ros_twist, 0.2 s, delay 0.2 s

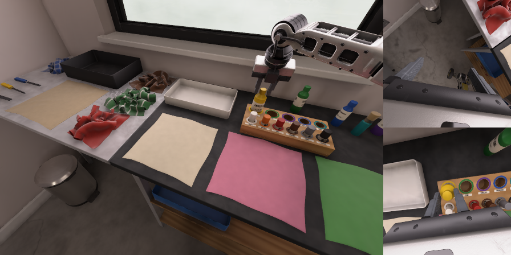R 576 -335 130, 23 -12 -97, -44 -90 0, 32. L 294 441 208, 25 5 -97, 17 -99 0, 110. Base. Head -8 45. Camera 120 -11 437, 70 -10 -71, -14 -99 0

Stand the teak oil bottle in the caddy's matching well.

right_twist: {linear: {x: 0.000, y: -0.001, z: 0.020}, angular: {x: 0.00, y: 0.00, z: 0.00}}
right_gripper: {position: 0.039}
left_twist: {linear: {x: 0.000, y: 0.000, z: 0.000}, angular: {x: 0.00, y: 0.00, z: 0.00}}
left_gripper: {position: 0.110}
cmd_vel: {linear: {x: 0.000, y: 0.000}, angular: {z: 0.00}}
head: {pan: 0.00, tilt: 0.00}
